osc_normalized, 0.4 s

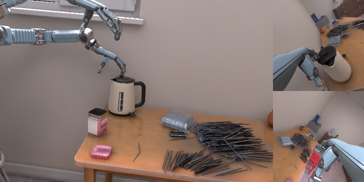R 599 50 1186, 0 0 -100, 100 0 0, 108, tips 16 23 126, 25 155 127, 7 155 127, -11 156 122, -28 156 103. L 563 501 925, -8 -3 -100, -96 -26 9, 108, tips 16 -23 126, 26 -157 127, 6 -155 127, -11 -156 122, -28 -156 103. Camera 815 -826 1287, -7 94 -33, 99 10 8

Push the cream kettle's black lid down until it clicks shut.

[0.058, -0.047, -0.416, 0.007, 0.026, 0.023, -1.00, 0.000, 0.000, 0.000, 0.000, 0.000, 0.000, 0.000, 0.000, 0.000, 0.000, 0.000, 0.000, 0.000, 0.000, 0.000, 0.033, -0.185, 0.373, -0.174, -0.024, -0.042, -1.00, 0.000, 0.000, 0.000, -0.010, -0.014, -0.009, 0.000, 0.000, 0.000, 0.000, 0.000, 0.000, 0.000, 0.000, 0.000]
